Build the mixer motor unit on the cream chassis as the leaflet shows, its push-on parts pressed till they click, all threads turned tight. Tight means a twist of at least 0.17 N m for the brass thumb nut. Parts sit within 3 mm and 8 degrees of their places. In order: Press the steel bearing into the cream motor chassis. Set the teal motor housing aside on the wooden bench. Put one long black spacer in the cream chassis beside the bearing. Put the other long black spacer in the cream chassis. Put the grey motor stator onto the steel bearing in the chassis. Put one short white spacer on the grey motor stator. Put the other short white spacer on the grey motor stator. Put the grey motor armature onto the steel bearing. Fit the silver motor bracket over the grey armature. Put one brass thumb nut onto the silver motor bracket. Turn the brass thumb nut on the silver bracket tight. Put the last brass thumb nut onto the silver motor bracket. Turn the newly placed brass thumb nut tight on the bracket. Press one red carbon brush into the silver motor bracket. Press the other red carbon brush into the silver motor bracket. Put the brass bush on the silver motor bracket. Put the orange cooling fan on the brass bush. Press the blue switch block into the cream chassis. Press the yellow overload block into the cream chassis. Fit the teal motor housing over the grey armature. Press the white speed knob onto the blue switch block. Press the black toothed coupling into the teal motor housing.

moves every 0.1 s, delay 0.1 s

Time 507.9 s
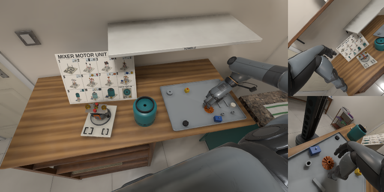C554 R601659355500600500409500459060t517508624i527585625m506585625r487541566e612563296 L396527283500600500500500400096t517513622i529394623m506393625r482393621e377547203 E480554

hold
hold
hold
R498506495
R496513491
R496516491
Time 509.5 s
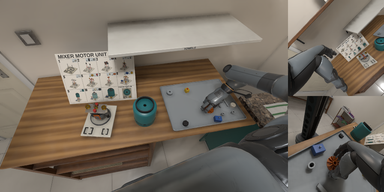C554 R599668351500600500409500459053t517512624i527581625m506582625r487541566e611568296 L396527283500600500500500400096t517513622i529394623m506393625r482393621e376547203 E480554

Rt500504500i500495500m500495500
Rt500499500i500499500m500495500
Ri500501500m500495500
Rm500495500
Rm500495500
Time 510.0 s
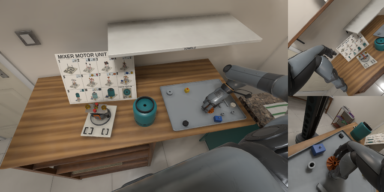C554 R599668351500600500409500459050t517511624i527580625m506575625r487541566e611567296 L396527283500600500500500400096t517513622i529394623m506393625r482393621e376547203 E480554

Rt500509499i500496499m500496499
Rt502529494i499485498m500488496r500500498
Rt504546485i498476495m500480492r500500497
Rt505548481i498476494m500477490
Rt505545482i498478494m500474490r500500497
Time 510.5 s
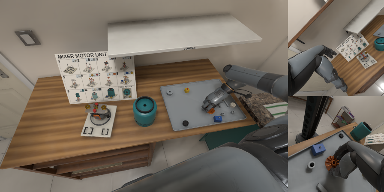C554 R599668351500600500409500459036t517520623i526572624m506573624r487541564e611567296 L396527283500600500500500400096t517513622i529394623m506393625r482393621e376547203 E480554

Rt505539486i498481495m500477492r500500497
Rt504534489i499484496m500479493
Rr500500497
R499496500
R497487501
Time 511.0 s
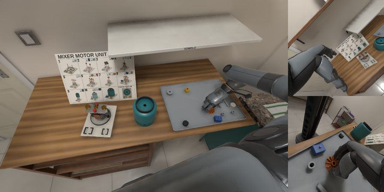C554 R599668351500600500409500459035t516519623i526570624m506571625r487541560e611567296 L396527283500600500500500400096t517513622i529394623m506393625r482393621e376547203 E480554

R490476501r500501497
R480465501
R469461500t505540485i499483495m500478491
R462464498t506544482i498480494m500476490r500501499
R456470497t507548479i498478493m500474489
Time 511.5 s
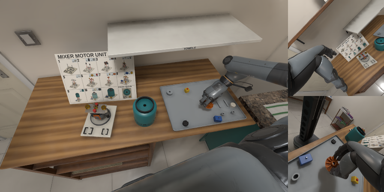C554 R589652352500600500409500459035t515519623i526570624m506571625r487542557e614557293 L396527283500600499500499400096t517513622i529394623m506393625r482393621e376547203 E480554

R453475497e500482501
R452479497499501501500e498486503
R451481496i498478492
R450483495
R449483495500501501500
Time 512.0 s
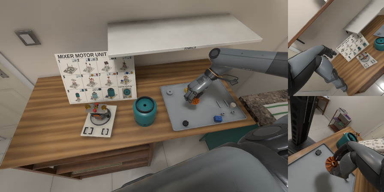C554 R564640349500600500408500460034t515519623i526570624m506571625r486542557e615547293 L396527283500600499500499400096t517513622i529394623m506393625r482393621e376546203 E480554

R449482496
R450481496500501500500 L500500500
R450480497500502500500
R450480497
R451480497500502501500
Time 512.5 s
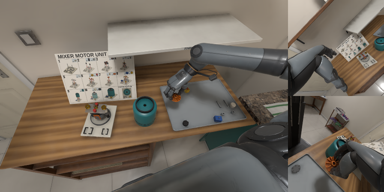C554 R536630347500600500408500462034t515519623i526569624m506571625r486542557e612549297 L396527283500600499500499400096t517513622i529394623m506393625r482393621e376546203 E480554

R451479496500503501500e488507516
R451478496500503500500e486507518
R451479496501503500500e484509519
R451480496500503500500e482510520
R450480497500503501500
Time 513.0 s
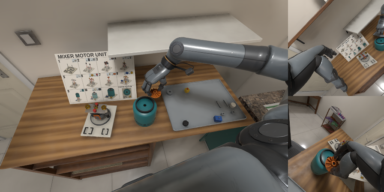C554 R510618345500600500406500467034t515519623i526569624m506571625r486542557e605554306 L396527283500600499500499400096t517513622i529394623m506393625r482393621e376546203 E480554

R450482496500503501500
R450483495500504501500
R449484495501504500500
R448484495501504500500
R448486495500504501500e462503521
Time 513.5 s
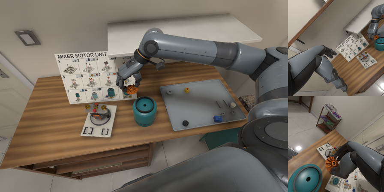C554 R483609342500600500404500473034t515519623i526569624m506571625r486542557e590560318 L396527283500600499500499400096t517513622i529394623m506393625r482393621e376546203 E480554

R448489495500504501500
R449494495501504500500
R449501494501504500500
R451512494500504501500
R456524493500504501500
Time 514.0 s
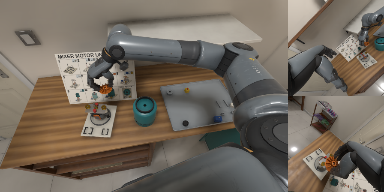C554 R455606339500600500402500480034t515519623i526569624m506571625r486542557e568563328 L396527283500600499500499400096t517513622i529394623m506393625r482393621e376547203 E480554

R465534494
R475540495
R484538497501501501500
R492529498e492511497
R497518499
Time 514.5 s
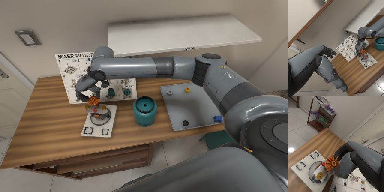C554 R440624336500600500401500483034t515519623i526569624m506571625r486542557e552571328 L396527283500600499500499400096t517513622i529394623m506393625r482393621e377547203 E480554

hold
hold
hold
hold
hold
R497501502
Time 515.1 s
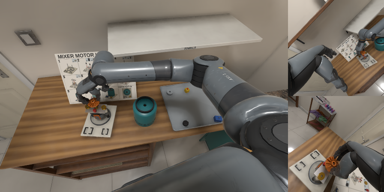C554 R439627336500600500401500483034t515519623i526569624m506571625r486542557e551573327 L396527283500600500500500400096t517513622i529394623m506393625r482393621e376546203 E480554

R495502504
R495501503499500499500
R498500501
L500500499
hold
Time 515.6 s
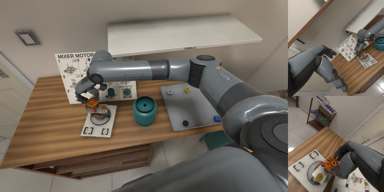C554 R437627337501600499401500483034t515519623i526569624m506571625r486542557e548573327 L396527283500600499500499400096t517513622i529394623m506393625r482393621e377546203 E480554

L501500500
hold
hold
hold
R501503500501501501500
R501507500
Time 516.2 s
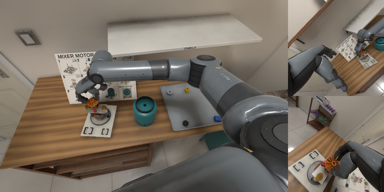C554 R437627337500600499401500483034t515519623i526569624m506571625r486542557e548573327 L396527283500600499500499400096t517513622i529394623m506393625r482393621e376547203 E480554

R501508500 L501499500
R500506500
R500504500
hold
hold
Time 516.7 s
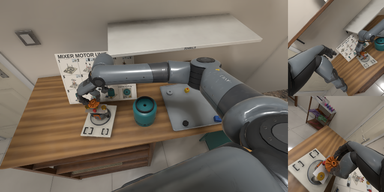C554 R437630337500600500401500484034t515519623i526569624m506571625r486542557e549574327 L396527283500600499500499400096t517513622i529394623m506393625r482393621e376546203 E480554

hold
hold
R500502500
R500504500
R500506500
R501507500
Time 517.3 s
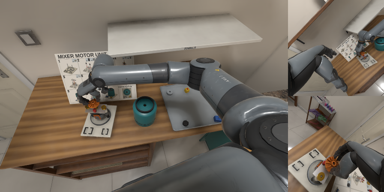C554 R437631337499600500401499484034t515519623i526569624m506571625r486542557e549575327 L396527283500600500500500400096t517513622i529394623m506393625r482393621e376546203 E480554

R501510500
R501512500
R502514500
R502517501
R503519501
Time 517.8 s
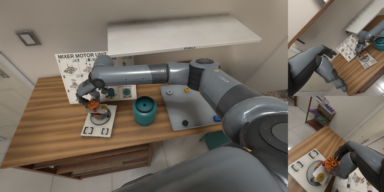C554 R436631338498600501401498484034t515519623i526569624m506570625r486542557e548575327 L396527283500600500500500400096t517513622i529394623m506393625r482393621e376547204 E480554

R503521501
R503523501
R503526501
R498502503500500500500 L497502505
hold
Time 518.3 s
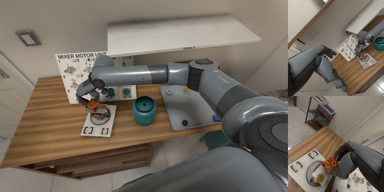C554 R436631338497600501401497484034t515519623i526569623m506570625r486542557e547576328 L396527283499600500500500400096t517513622i529394623m506393625r482393621e375547205 E480554

R497502504
hold
hold
hold
hold
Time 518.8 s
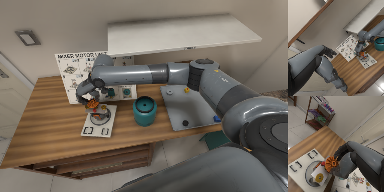C554 R436631338497600501401497484034t515519624i526569624m506570625r486542557e548576327 L396527283500600500500500400096t517513622i529394623m506393625r482393621e376546204 E480554

R499498501
R500493501
R500489500
R500490499
R500494499
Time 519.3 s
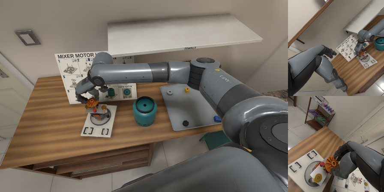C554 R436628338497600501401498484034t515519624i526569624m506570625r486542557e549575327 L396527283500600499500499400096t517513622i529394623m506393625r482393621e377546203 E480554

hold
R500500501t506547480i498480493m500476489
Rt505540485i499484495m500480491r500501499
Rt505536488i499486496m500482493
hold
